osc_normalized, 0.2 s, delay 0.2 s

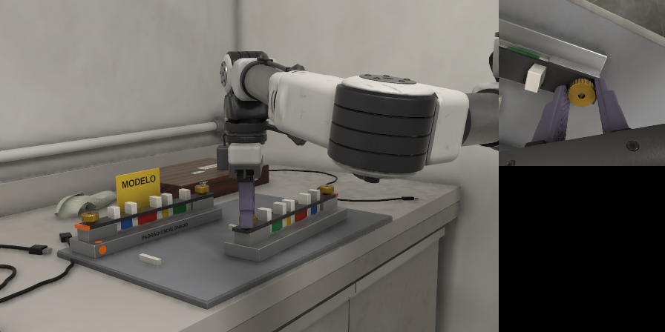R 592 223 77, 1 1 -100, -68 73 0, 29. Camera -52 834 317, 71 -68 -18, -69 -72 -2

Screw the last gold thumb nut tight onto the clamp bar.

[0.000, 0.000, 0.025, 0.000, 0.000, 0.000, 0.25]
